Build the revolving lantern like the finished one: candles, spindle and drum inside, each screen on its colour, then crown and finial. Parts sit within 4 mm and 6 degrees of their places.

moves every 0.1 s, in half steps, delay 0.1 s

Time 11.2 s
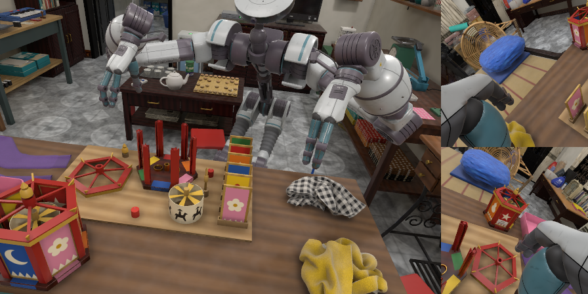C533 R426611489500600500457500410119t521486652i530630654m506630655e390615599 L571601415500600500542500591119t522514652i530370654m506370654e662614484

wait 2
R500502500
Re500496504 L500502500e503496503
Re501492506 Le504492505
Re502490508 Le505490506
Re502490508 Le506488508
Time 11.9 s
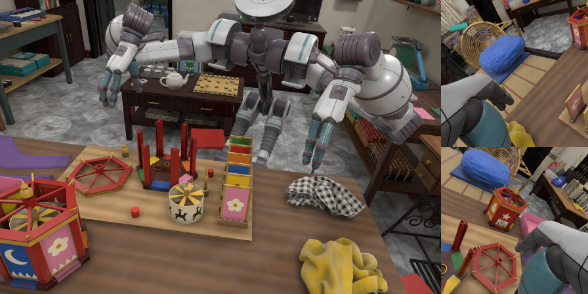C533 R426611489500600500457500410119t521486652i530630654m506630655e390614600 L571601415500600500542500591119t522514652i530370654m506370654e663613484

R500502500e502488510 Le509486509
Re501486513 Le509484509
Re501484513 L500502500e509484511
Re502480514 Le509482511
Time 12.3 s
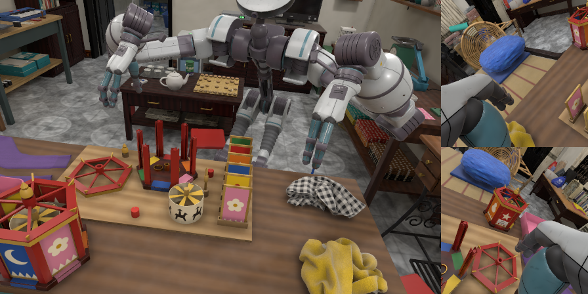C533 R427611489500600501457500410119t521486652i530630654m506630655e390612602 L571601415500600500542500591119t522514652i530370654m506370654e664610486

Re503480516 Le510478513
R500502500e503478516 L500502500e511476515
Re503476516 Le513474514
Re501474517 L500504500e513474514
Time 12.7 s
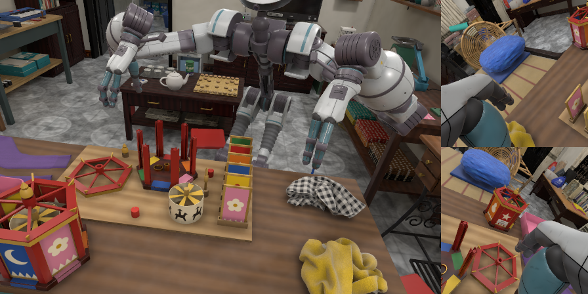C533 R427611489500600501457500410119t521486652i530630654m506630655e391608605 L571601415500600500542500591119t522514652i530370654m506370654e666606488

Re503476516 Le510474513
Re503474516 Le511472515
Re503472516 Le511470515
R500502500e503472516 Le511470515
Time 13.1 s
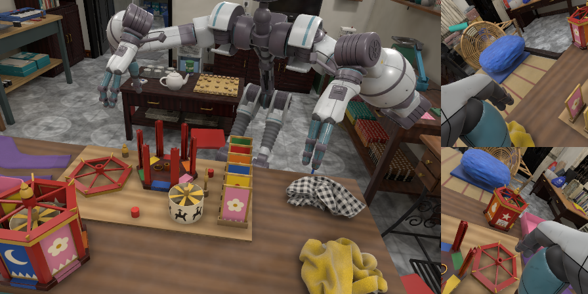C533 R426611489500600501457500410119t521486652i530630654m506630655e391603608 L571601415500600500542500591119t522514652i530370654m506370654e668600491

Re503474516 Le508472514
Re505472515 Le508472514
Re505470515 L500502500e508468514
Re506468517 Le509466516
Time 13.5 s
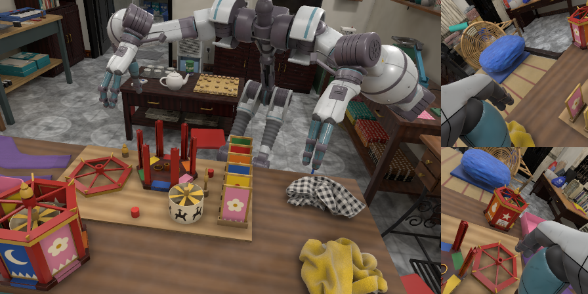C533 R427611489500600501457501410119t521486652i530630654m506630655e392597611 L571601415501600500542500591119t522514652i530370654m506370654e670595494

Re506466517 L500502500e509464516
Re506466517 Le508464516
Re508464516 Le507464515
R500502500e508464516 Le508462516
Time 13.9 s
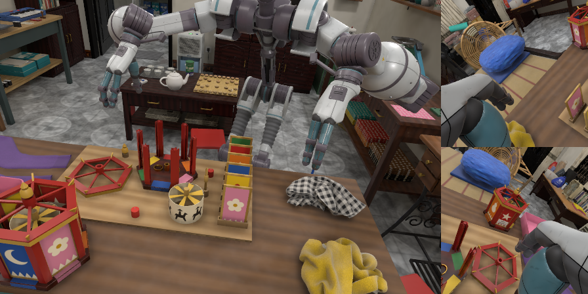C533 R426611489500600501457500410119t521486652i530630654m506630655e393590614 L571601415501600500542500591119t522514652i530370654m506370654e672587497

Re508462516 Le507462515
Re509464516 Le505464515
Re511462515 Le503462516
Re513460514 Le503458516
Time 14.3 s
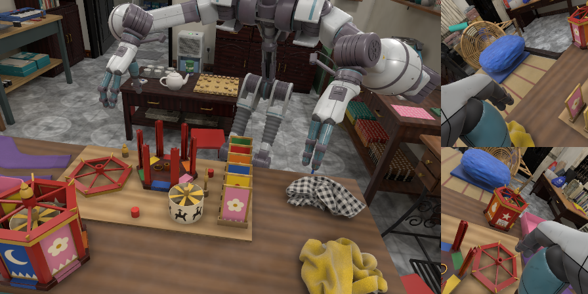C533 R426611489500600501457501410119t521486652i530630654m506630655e395583617 L571602415501600500542500591119t522514652i530370654m506370654e673580500

Re513458514 Le501458517
Re513460514 L500500500e499460518
R500498500e514464511 Le499464516
Re513470509 Le500470513
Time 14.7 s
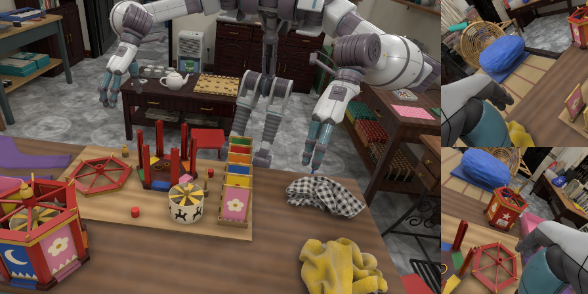C533 R426611489500600501457501410119t521486652i530630654m506630655e397575620 L571601415501600500542500591119t522514652i530370654m506370654e673572503

Re510476508 L501502502e499478512
R500498500e510478507 L500496500e498480510
Re509480505 Le497482508
hold
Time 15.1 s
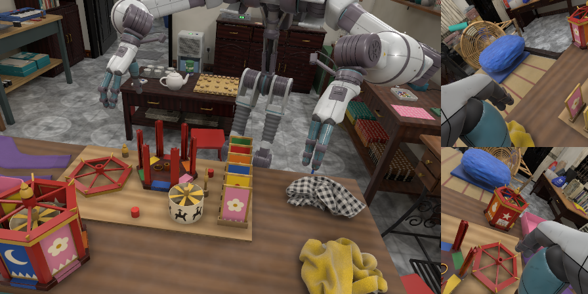C533 R427611489500600501457501410119t521486652i530630654m506630655e400569622 L571601415500600500542500591119t522514652i530370654m506370654e673567506

R501498502e506488504 L500498500e498490505
R500496500e503490503 L500494500e500490504
L499486498
R500500500
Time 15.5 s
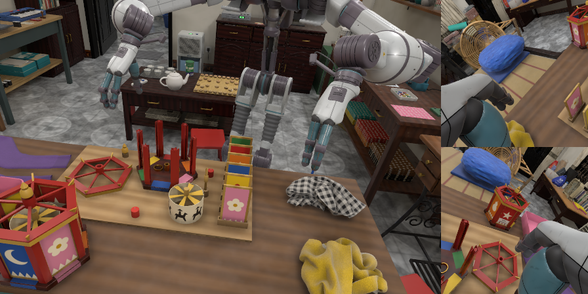C533 R426611489500600500457500410119t521486652i530630654m506630655e401567622 L571601415500600500542500591119t522514652i530370654m506370654e673564507

L500504500
hold
hold
hold
